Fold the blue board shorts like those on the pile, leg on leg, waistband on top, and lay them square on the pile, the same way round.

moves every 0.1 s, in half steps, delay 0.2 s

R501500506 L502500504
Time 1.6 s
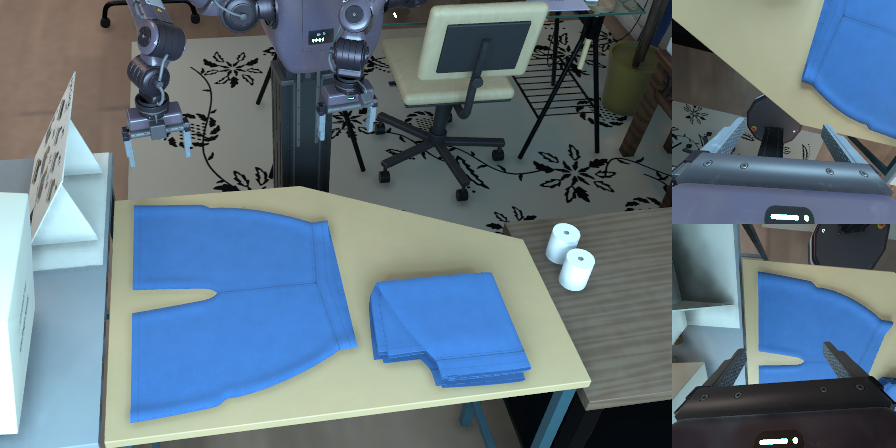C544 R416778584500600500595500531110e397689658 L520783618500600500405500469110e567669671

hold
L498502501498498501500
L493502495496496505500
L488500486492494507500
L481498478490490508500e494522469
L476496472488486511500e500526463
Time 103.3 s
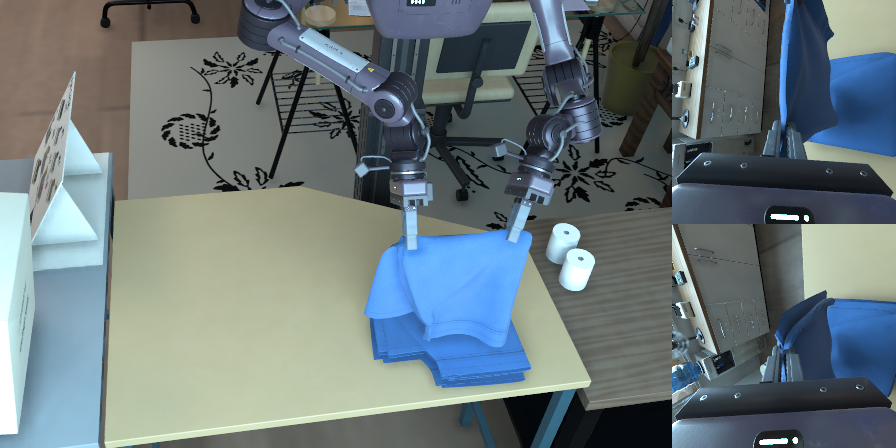C544 R546763504508579439490562578007e475686579 L595763511469573439490561579008e642743620

hold
hold
hold
hold
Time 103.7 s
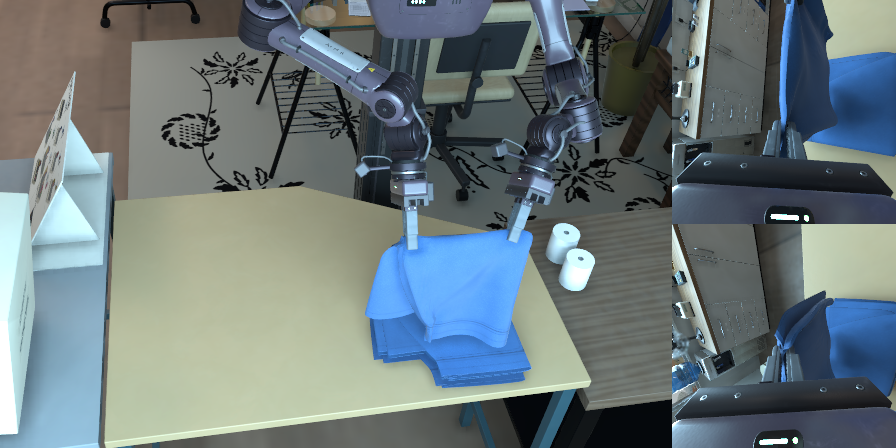C544 R546763505508579439490562578007e475686579 L595763511469573439490561579008e642743620

hold
hold
hold
hold
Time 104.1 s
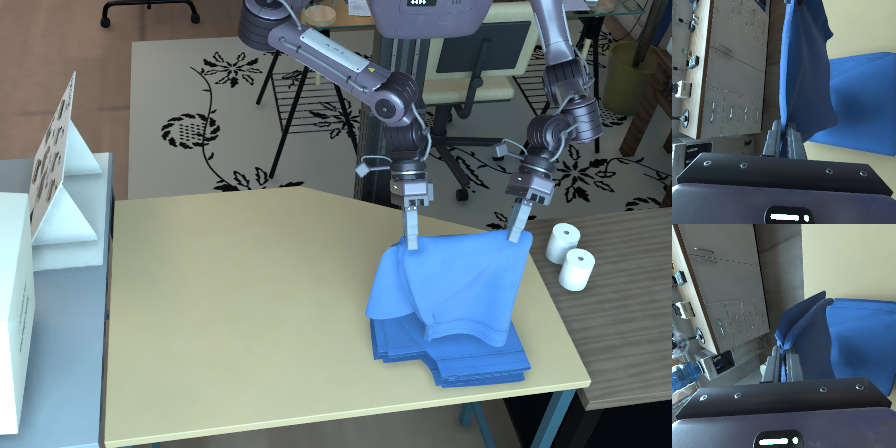C544 R546763505508579439490562578007e475686579 L595763511469573439490561579008e642743620

hold
hold
hold
hold
hold
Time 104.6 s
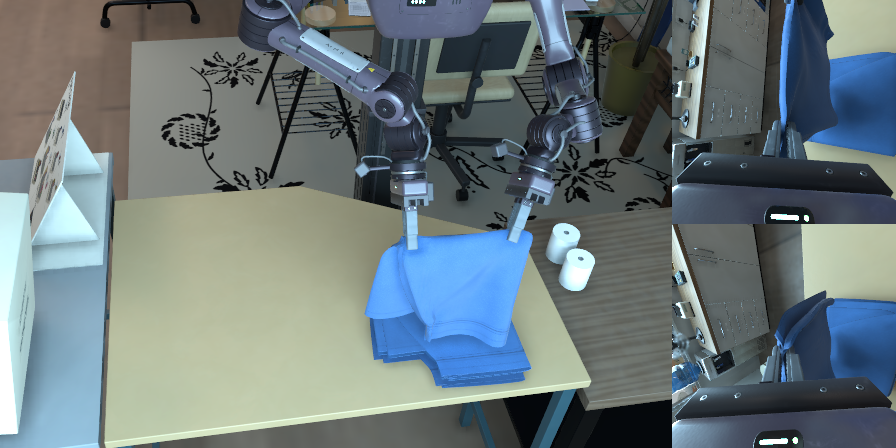C544 R546763505508579439490562578007e475686579 L595763511469573439490561579008e642743620

R504498498 L504498498
R505498493 L505496493497500499500
R507498487497500499500 L507496487496500500500
R507498484 L507498484
R506498483497500499500 L508498482497500499500
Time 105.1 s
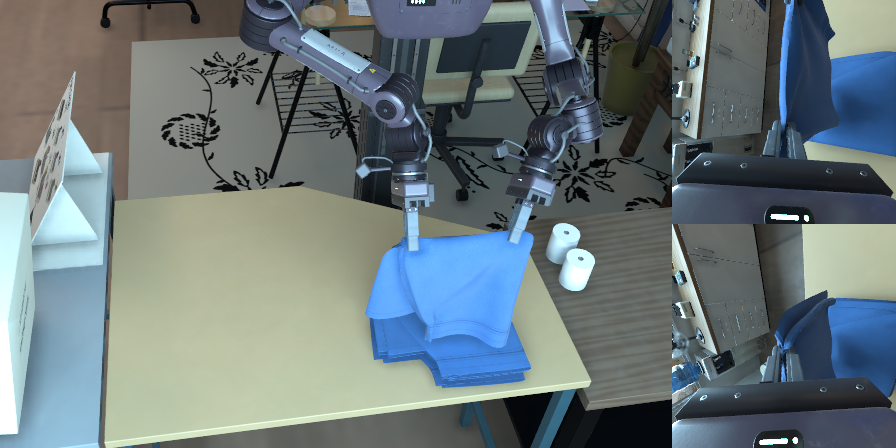C544 R547763503508579439490562578007e477687578 L595763509469572438490562578008e643743620

R507498480497500499500 L508496482496498500500
R509498479497500499500 L510496481
R509496479496500500500 L511496478497500499500
R508496477495500498500 L510496476495500498500
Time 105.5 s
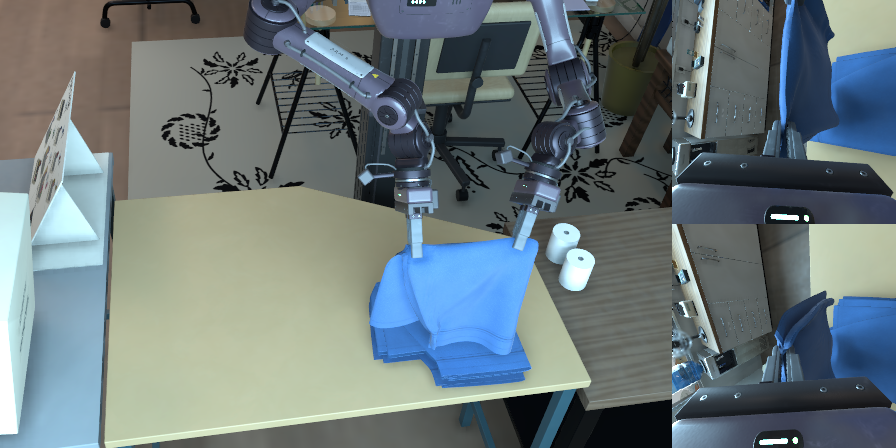C544 R549764498508577437490563577007e480687577 L597764505469571437489563577008e643741617

R510498476 L510498476
R510498476496500500500 L510496476496500500500
R509496475496500500500 L509496475496500500500
R509496475495500498500 L510498476495500498500
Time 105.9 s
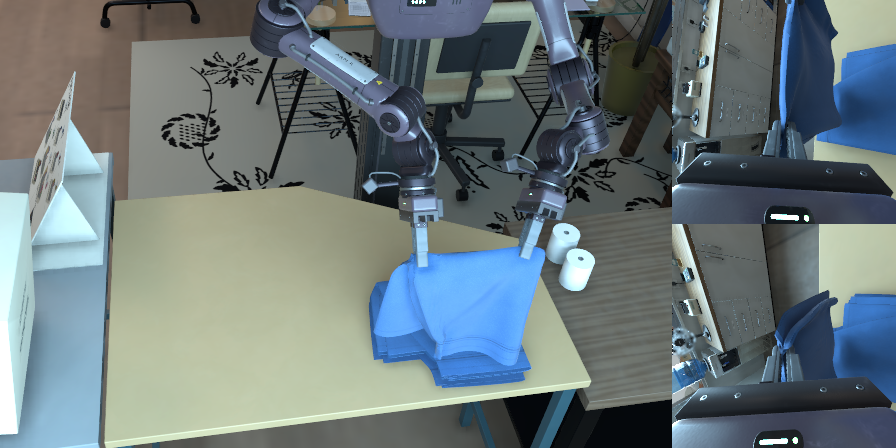C544 R551764493509576436490565575007e482688576 L599764499470570435490565575008e643739615

R507496476 L510496476
R507498476496500500500 L508498477497500499500
R507496476495500498500 L507496476495500498500
R506498478495500498500 L508498477
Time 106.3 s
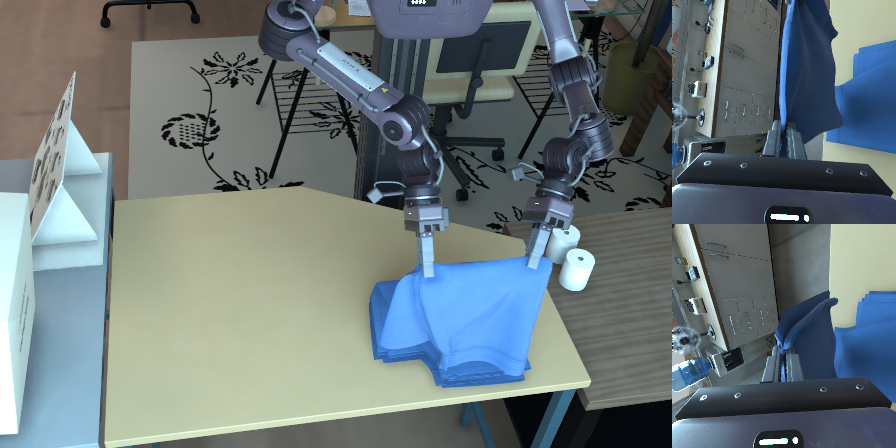C544 R552764487509574433490567573007e486689575 L601764493470568433490567573008e643736612

R507498480e528504493 L507498480496500500500
R505500479496502500500e530500492 L506498483496500500500
R505498481495502498500 L508500482495500498500
R505500484495500498500 L506500483
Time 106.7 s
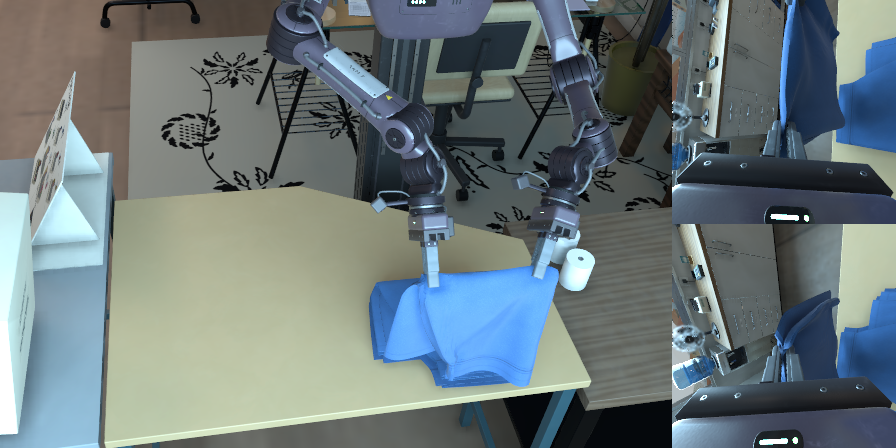C544 R554764481510572432490569572007e490690574 L602764487470566432490569572008e642734609

R505502484 L505500484497498499500
R503502485497500499500 L504498486496500500500
R502500487 L503500489496500500500
R502500492496500500500 L504502491
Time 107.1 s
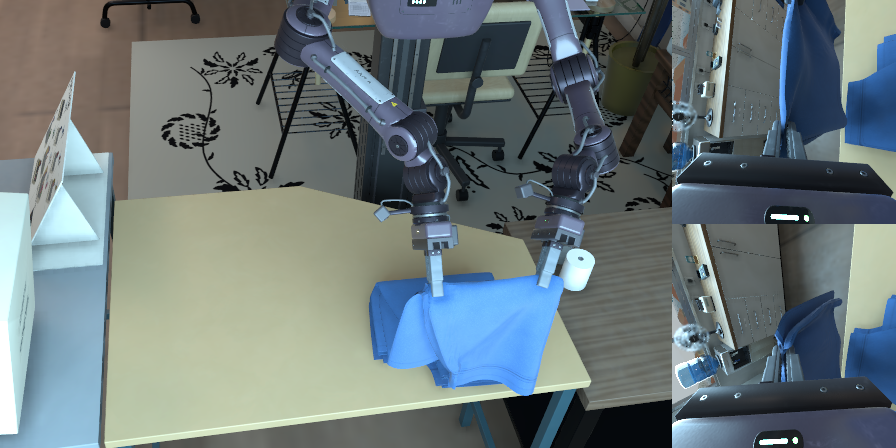C544 R555765476510570429490571569007e494690573 L604764482471565430491571570008e641731607

R502498492 L502500492497500499500
R501498493 L503498494
R501498497 L503498496
R499502503497502499500 L499502503497500499500
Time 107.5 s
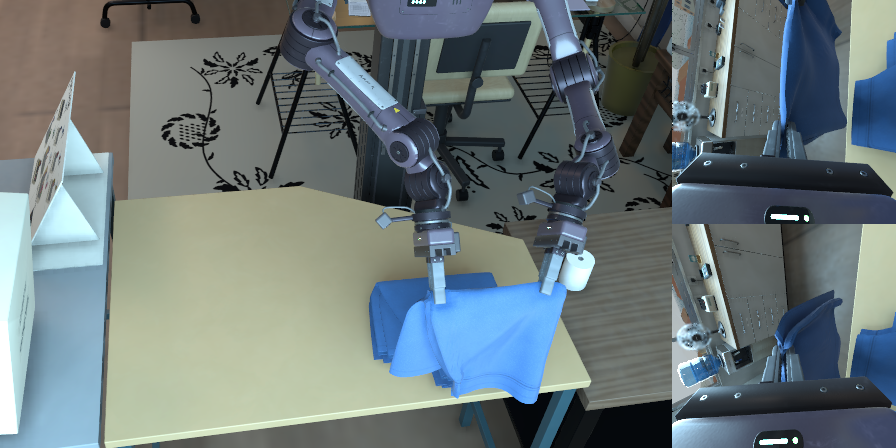C544 R556765472510569428490573568007e497692573 L604765479470563428491573568008e640729605

R498506508 L499506510
R498508513497500499500 L501508513
R499508514 L499508514
R497512515 L499510514497500499500
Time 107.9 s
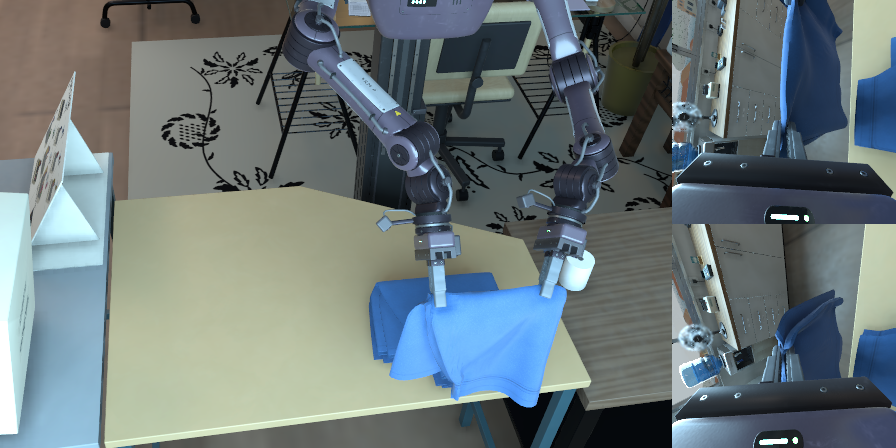C544 R556767472510568427491573567007e496693573 L604767479471563428491573567008e640731606

R497512515497500499500 L500512516
R497514515 L498514517496500500500
R496516518497500499500 L496514518
R495516521 L497516520
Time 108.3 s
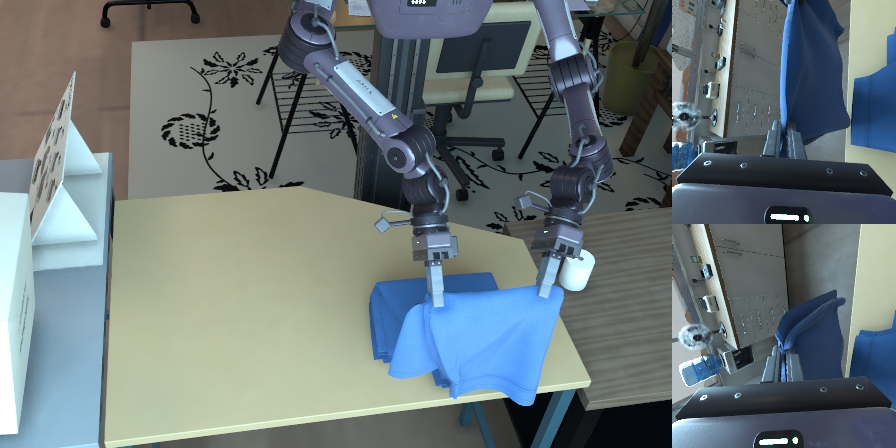C544 R556769474510567427491574566007e495694573 L604769481471562427491574567008e641733608

R498516522496500500500 L498516522497500499500
R497518520 L498518522
R496518523497500499500 L498520522496500500500
R495518523497500499500 L496518523
